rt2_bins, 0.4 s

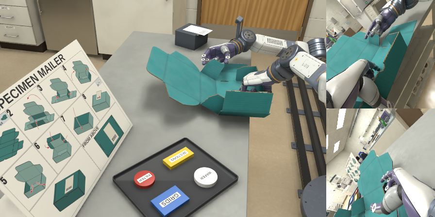R 672 -27 859, -7 100 -5, 98 6 -17, 43, tips 15 7 125, 15 87 126, 6 44 74, -10 40 66, -21 39 60. L 522 91 793, 4 -2 -100, -90 43 -4, 64, tips 17 8 122, 16 -98 126, 6 -43 74, -10 -40 66, -21 -39 60. Base. Camera 564 1030 1374, 23 -79 -57, -96 -28 0

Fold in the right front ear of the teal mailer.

0 107 125 131 132 122 129 141 128 128 128 128 128 128 128 128 128 128 128 128 128 128 128 128 127 128 128 128 132 94 128 128 128 128 128 128 128 128 128 128 128 128 128 128 128 128 128 128
